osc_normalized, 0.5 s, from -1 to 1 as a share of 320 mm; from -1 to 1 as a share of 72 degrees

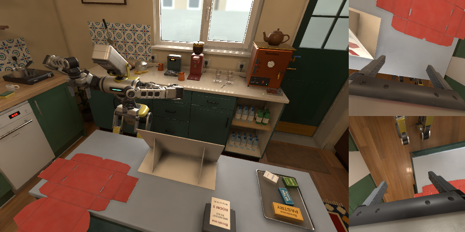R 313 -137 302, 0 0 -100, 0 100 0, 110. L 436 227 208, 24 -13 -96, 0 -99 14, 110. Base. Camera 1141 668 800, -82 -18 -54, -23 97 3

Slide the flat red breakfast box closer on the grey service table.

[0.349, 0.042, -0.153, -0.001, -0.180, -0.005, -0.27, 0.393, 0.064, -0.123, 0.100, -0.275, 0.132, 0.54, 0.000, 0.000, 0.000]
